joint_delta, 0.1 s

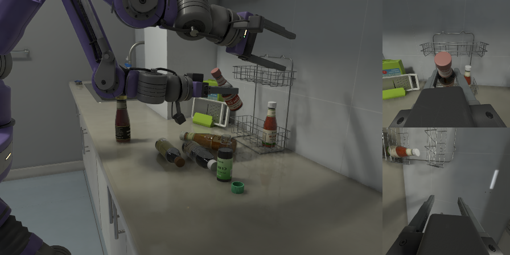R joints -9 19 118 46 11 -139, 670 -33 286, 92 29 -28, 26 8 96, 60. L joints -15 35 149 -94 38 100, 597 151 173, 92 39 -10, 40 -92 6, 41. Torso joints 272. Camera 364 -688 303, 14 95 -27, 99 -15 1

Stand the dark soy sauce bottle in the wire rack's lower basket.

R500499500501500499500 L518530482487479516490
